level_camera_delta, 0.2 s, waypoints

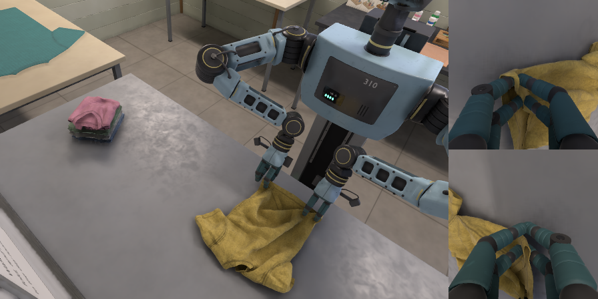R 196 754 547, -28 89 -35, 57 45 69, 0, tips 19 -1 129, 19 6 133, -19 5 133, -19 -7 131. L 339 755 427, -29 89 -35, -57 -45 -68, 0, tips 19 -2 128, 19 -11 133, -19 -4 131, -19 7 130. Base. Camera 787, 6 74 67, 100 -9 0

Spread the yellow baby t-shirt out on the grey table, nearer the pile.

R507504508502500499500t500535468i500448436m500449436r500549442 L507504508501500499500t500467469i500553439m500547443r500453448 B500500500
